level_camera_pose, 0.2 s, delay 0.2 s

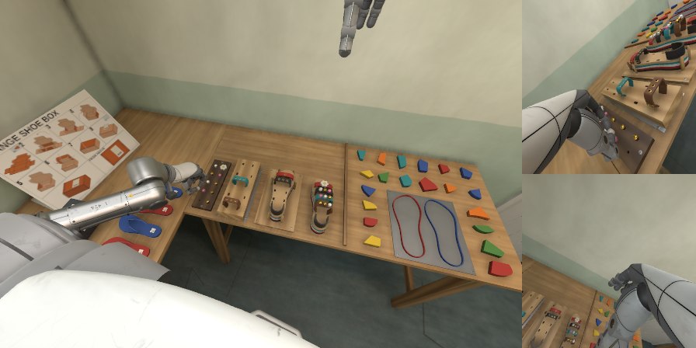R 140 139 400, 0 100 0, 41 0 91, 104, tips 9 -10 133, 25 112 135, 7 113 135, -11 113 131. L -232 677 467, 3 100 5, -61 6 -79, 0, tips 18 -39 122, 19 -62 123, 7 -47 72, -11 -45 63. Base. Head 24 52. Camera 762, 0 79 62, 100 0 0
R535535350500600500541500591104t500500500i500500500m500500500r500500500 L442669367503600505439506421000t500500500i500500500m500500500r500500500 B500500500 E500500

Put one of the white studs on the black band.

L466665370503600505439506421000t500494498i501506497m500499496r500499498
